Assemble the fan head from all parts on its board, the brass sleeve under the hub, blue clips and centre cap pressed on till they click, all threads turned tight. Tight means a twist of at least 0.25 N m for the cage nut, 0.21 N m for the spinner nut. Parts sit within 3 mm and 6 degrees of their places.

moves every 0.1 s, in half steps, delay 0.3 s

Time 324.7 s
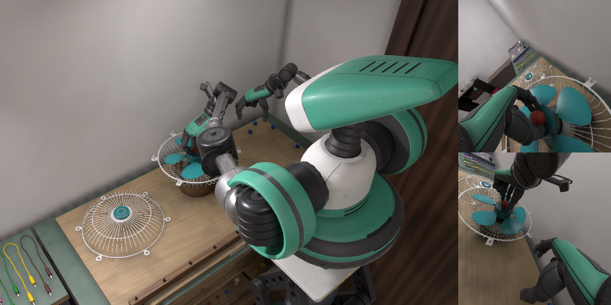C542 R530734558500600500402500518076t515501624i524592625m506592625r490540566l479539560e624706514 L481740522500600500582500557036t515479624i524428625m506428625r491460566l479461559e500681452

L500500500500522500500t500501500e463500486
L500500500500540500500i500504500m500504500
L501500499500568500500i500504500m500504500e414496456
L501502499499592499500i500504500m500504500
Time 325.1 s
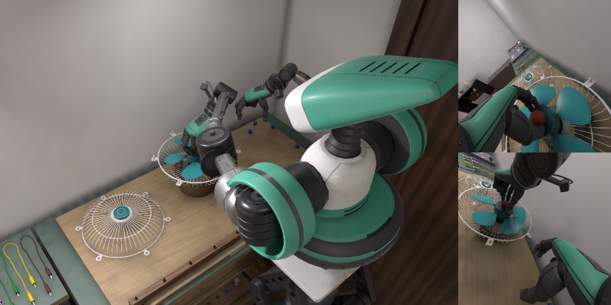C542 R530734558500600500402500518076t515501624i524592625m506592625r490540566l479539560e624706514 L481740522500600500583500555034t515478624i524429625m506429625r491460566l479461559e499681452

L501502496499602499500i500504500m500504500e404486435
L503500497500604497500i500504500m500504500
L504500499500604497500i500504500m500504500
L506500500500606497500t501496500i499501500m500501500e435484432
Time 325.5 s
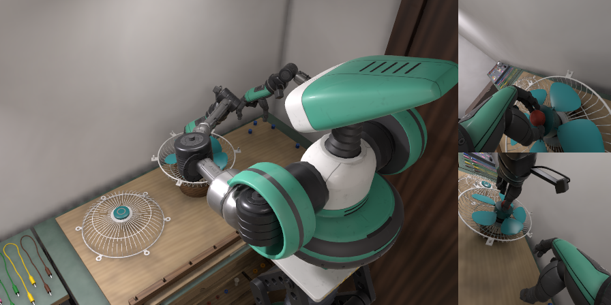C542 R530734558500600500402500518076t515501624i524592625m506592625r490540566l479539560e624706514 L481740523499600500599501511030t514480624i524434625m506434625r491460566l479461559e482681444

L507500501500606497500t501491499i499504499m500502499r499500498l500500498
L507500501501604499500t501486498i498506498m500504498r500500497
L506498500501600499500i499508498l501500497e467488450
L506498500500598497500t501487497i499510497m500507497r500500497
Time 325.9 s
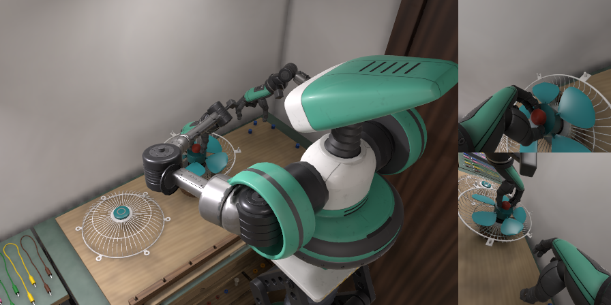C542 R530734558500600500402500518076t515501624i524592625m506592625r490540566l479539560e624706514 L480740523500600500579500439028t515479624i524435626m506437625r491460566l479461559e466677429

L504498501500590497500i499511497r500500497l501499497
L504498501501582499500
L506498500501578499500r500500497l500500498
L506498500500578497500r500500497l500500498
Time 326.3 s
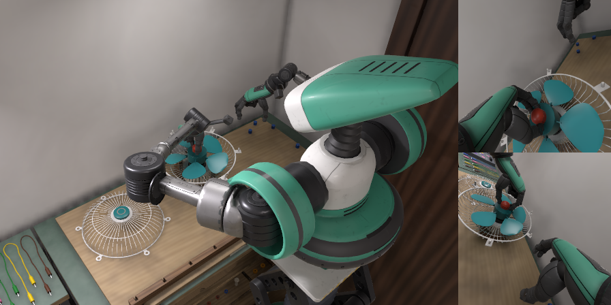C542 R530734558500600500402500518076t515501624i524592625m506592625r490540566l479539560e624706514 L481740523499600499516499401024t515474624i524434626m506437625r491460563l479461557e459675419

L503498500499580499500
L503498500499586499500
L503498500499594499500t502488497r499499498l500499498
L503498500500590500500
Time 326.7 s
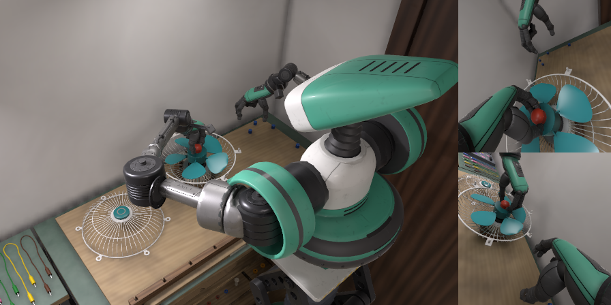C542 R530734558500600500402500518076t515501624i524592625m506592625r490540566l479539560e624706514 L481740523499600500458500409023t514475624i524435626m506438625r491460559l479460554e460678419

L503498500500574500500
L501498499500552500500t502487497m500506498r500498499l500499499
L501496499500526500500
hold
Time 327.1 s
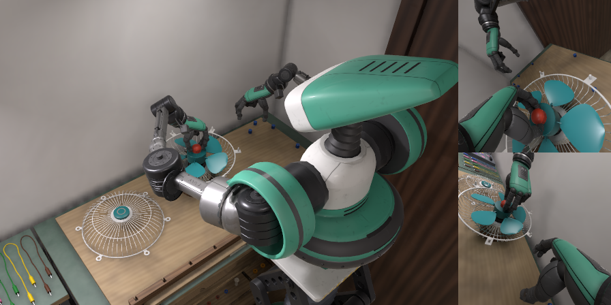C542 R530734558500600500402500518076t515501624i524592625m506592625r490540566l479539560e624706514 L481740523500600500412500453023t515475624i524435626m506438624r490459557l479459552e471682433

hold
hold
L500498497500498500500t501489498i499507498m499504499
L500498497500492500500t500496499i499503499m500502499
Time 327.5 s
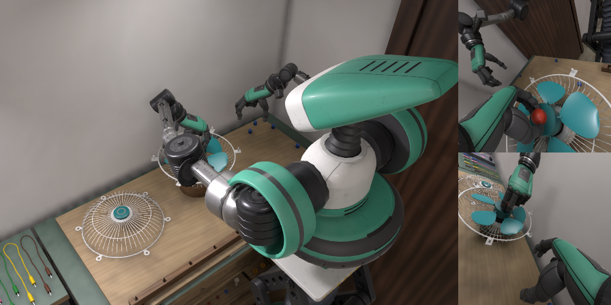C542 R530734558500600500402500518076t515501624i524592625m506592625r490540566l479539560e624706514 L482740524500600500403500475023t515475624i524436626m507438625r490458556l478458551e480680442

L499498499500478500500t500501500i500499500m500499500
L499498499500460500500t501501500i500499500e442504448
L499498496500436500500t501502500i500498500m500498500
L500500494500416500500t501502500i500498500m500498500
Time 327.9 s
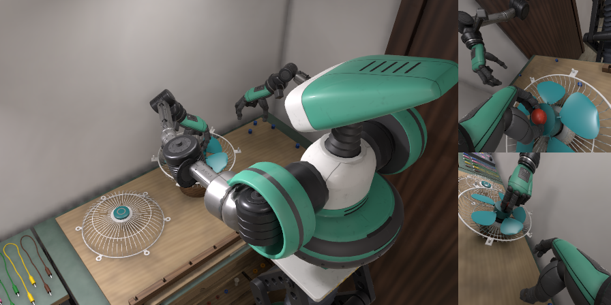C542 R530734558500600500402500518076t515501624i524592625m506592625r490540566l479539560e624706514 L482740523500600500404500473024t515476624i524435626m506438625r490458556l478458551e479681441

L500498494501410499500t501504500i500494500m500494500r500500501l500500501
L500498497503414500500t500502500m500492499r500500503l500501504
L501500499503418500500t500500501i499496500m500492499r500501503l500501503e469462460
L503500500501422499500t500498500m500496500r500502507l501502505
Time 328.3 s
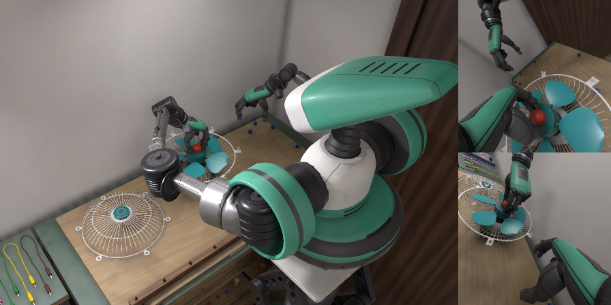C542 R530734558500600500402500518076t515501624i524592625m506592625r490540566l479539560e624706514 L481740523499600499424499435029t515478624i524433626m506435625r490458556l478458551e466682428

L501498499501424499500m500500501l500501503e490478487
L503500497499422499500r500500504l500500503
L500500497500414500500r500500502l500500502
L499498501501408501500r500500502
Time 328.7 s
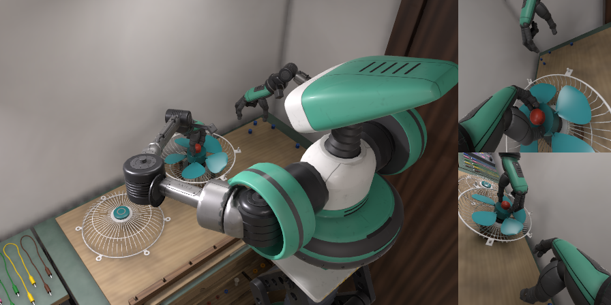C542 R530734558500600500402500518076t515501624i524592625m506592625r490540566l479539560e624706514 L481740523499600500475500403037t515480625i524428626m507426625r490459560l478460554e459675419

L499498501501402501500e527504544
L499498501500396500500l501500501
L499498501499394501500
L500500500499394501500e562514574
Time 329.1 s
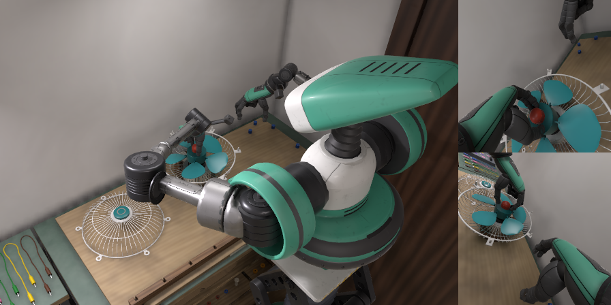C542 R530734558500600500402500518076t515501624i524592625m506592625r490540566l479539560e624706514 L481740522500600500535500406035t515478624i523428626m506428626r490460565l478460558e460675420

L500500500499394501500l500501501
L500498500499394501500
L501498499497392500500
L500498497497398500500e602506565
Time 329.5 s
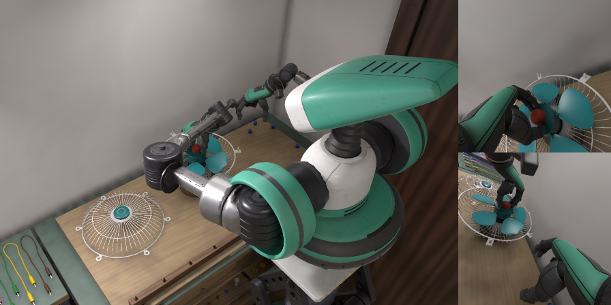C542 R530734558500600500402500518076t515501624i524592625m506592625r490540566l479539560e624706514 L481740523500600501590500457035t515478624i523428626m506428626r490460566l479460559e469677433

L500500497499416501500
L501498499500440500500
L501500499500468500500
L500500497
